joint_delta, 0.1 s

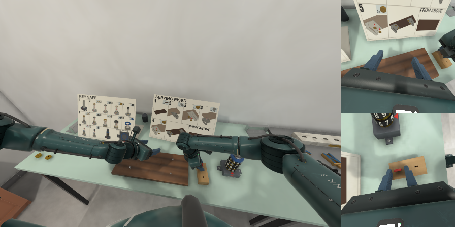R joints 71 9 -106 76 65 -95 -21, 446 -98 828, 4 -48 -88, -100 -9 1, 33. L joints 84 57 -124 122 2 -37 -91, 461 163 914, 67 -37 -64, -48 -88 1, 78. Torso joints 462. Base. Camera 115 13 1403, 79 12 -60, 15 -99 0

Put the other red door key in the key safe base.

R500501500503500499502467 B500500500
